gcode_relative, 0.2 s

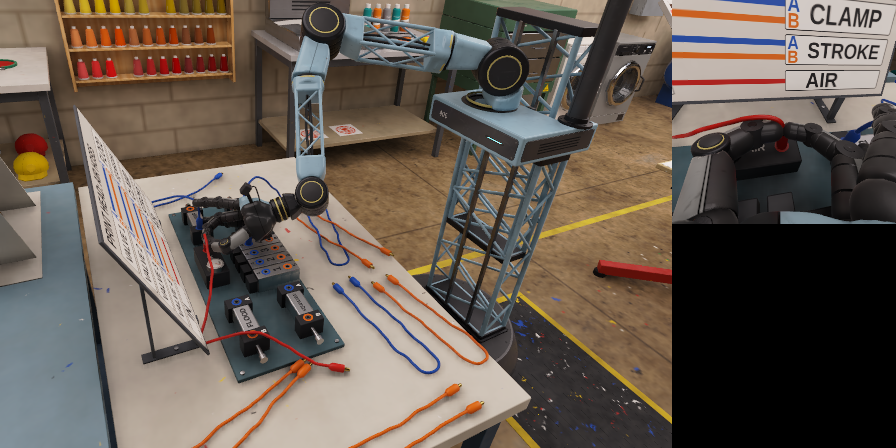R 925 -1 87, 92 -20 -32, -20 -98 2, 0, tips 0 -13 158, 30 115 164, 0 8 161, -30 116 164. Base. Camera 1157 931 746, -46 -71 -54, -87 49 8

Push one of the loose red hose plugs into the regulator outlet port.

M100 (thumb) 0.0 -10.0 5.3
M100 (index) 0.0 -5.9 4.3
M100 (middle) 0.0 9.9 4.1
M100 (ring) 0.0 -4.2 2.8
